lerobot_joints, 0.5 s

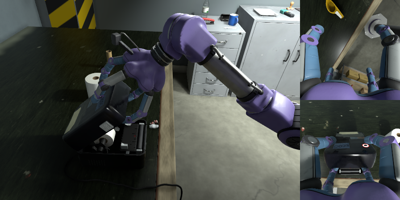R joints 26 21 102 62 -102 158, 734 -327 238, 66 18 -73, -31 -82 -48, 120, tips 0 -70 179, 70 0 179, 0 71 179, -70 1 179. L joints -1 137 118 -70 81 -93, 444 406 399, 0 0 -100, 0 -100 0, 195, tips 0 110 179, 110 0 179, 0 -110 179, -110 0 179. Camera 489 117 611, 23 -76 -61, -95 -31 2
{"right_j1.pos": 26.1, "right_j2.pos": 21.1, "right_j3.pos": 101.6, "right_j4.pos": 62.3, "right_j5.pos": -101.6, "right_j6.pos": 158.1, "right_grip.pos": 62, "right_thumb_x.pos": 0.0, "right_thumb_y.pos": -69.5, "right_thumb_z.pos": 178.7, "right_index_x.pos": 70.1, "right_index_y.pos": 0.1, "right_index_z.pos": 178.7, "right_middle_x.pos": -0.4, "right_middle_y.pos": 70.6, "right_middle_z.pos": 179.1, "right_ring_x.pos": -70.3, "right_ring_y.pos": 0.7, "right_ring_z.pos": 179.2, "left_j1.pos": -1.3, "left_j2.pos": 136.8, "left_j3.pos": 117.7, "left_j4.pos": -70.2, "left_j5.pos": 81.5, "left_j6.pos": -93.5, "left_grip.pos": 100, "left_thumb_x.pos": 0.0, "left_thumb_y.pos": 109.8, "left_thumb_z.pos": 178.8, "left_index_x.pos": 109.9, "left_index_y.pos": 0.0, "left_index_z.pos": 178.8, "left_middle_x.pos": 0.0, "left_middle_y.pos": -109.9, "left_middle_z.pos": 178.8, "left_ring_x.pos": -109.9, "left_ring_y.pos": 0.0, "left_ring_z.pos": 178.8}

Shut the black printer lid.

{"right_j1.pos": 3.2, "right_j2.pos": 31.5, "right_j3.pos": 108.9, "right_j4.pos": 55.9, "right_j5.pos": -61.7, "right_j6.pos": 144.9, "right_grip.pos": 61, "right_thumb_x.pos": 0.0, "right_thumb_y.pos": -70.0, "right_thumb_z.pos": 178.7, "right_index_x.pos": 69.6, "right_index_y.pos": 0.1, "right_index_z.pos": 179.1, "right_middle_x.pos": 0.6, "right_middle_y.pos": 69.6, "right_middle_z.pos": 178.1, "right_ring_x.pos": -69.5, "right_ring_y.pos": -1.1, "right_ring_z.pos": 178.2, "left_j1.pos": -1.4, "left_j2.pos": 137.2, "left_j3.pos": 117.7, "left_j4.pos": -70.1, "left_j5.pos": 81.4, "left_j6.pos": -93.4, "left_grip.pos": 100, "left_thumb_x.pos": 0.0, "left_thumb_y.pos": 109.8, "left_thumb_z.pos": 178.8, "left_index_x.pos": 109.9, "left_index_y.pos": 0.0, "left_index_z.pos": 178.8, "left_middle_x.pos": 0.0, "left_middle_y.pos": -109.9, "left_middle_z.pos": 178.8, "left_ring_x.pos": -109.9, "left_ring_y.pos": 0.0, "left_ring_z.pos": 178.8}
